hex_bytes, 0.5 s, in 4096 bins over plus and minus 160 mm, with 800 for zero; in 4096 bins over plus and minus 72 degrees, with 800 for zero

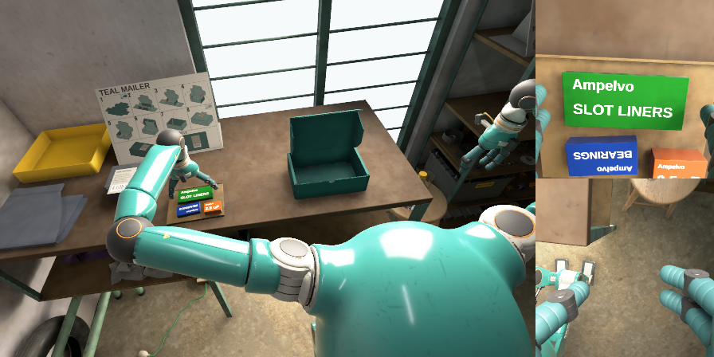R 557 602 583, -2 100 7, 96 0 27, 60, tips 0 -39 145, 12 38 146, -12 38 146. L -305 697 631, -2 99 14, 99 0 15, 126, tips 0 75 145, 12 -74 147, -12 -74 147. Base. Camera 1562, -5 72 69, 100 7 0

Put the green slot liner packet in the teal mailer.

80080080080080080084C8008008008008008008008008007E78018DB8017FB800000800800800800800800800800800800800800
